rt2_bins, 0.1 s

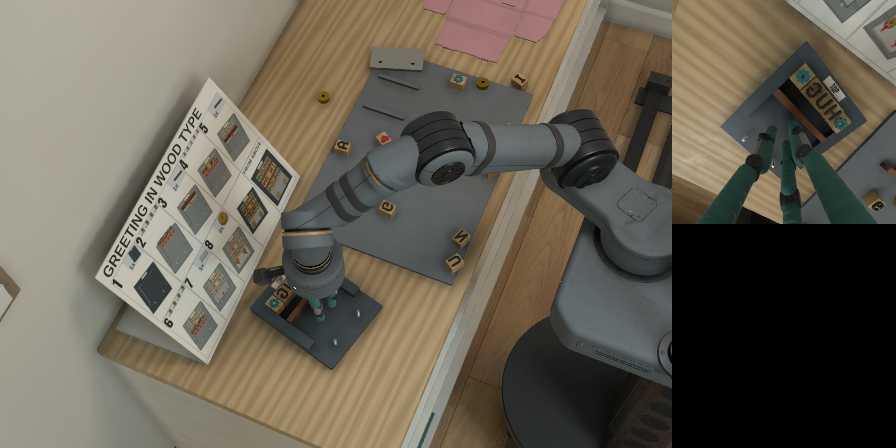R 537 256 44, 0 0 -100, 97 -24 0, 23. Base. Camera 142 825 1644, 24 -40 -88, -91 -41 -6

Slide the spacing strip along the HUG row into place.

0 129 127 125 128 128 128 209 128 128 128
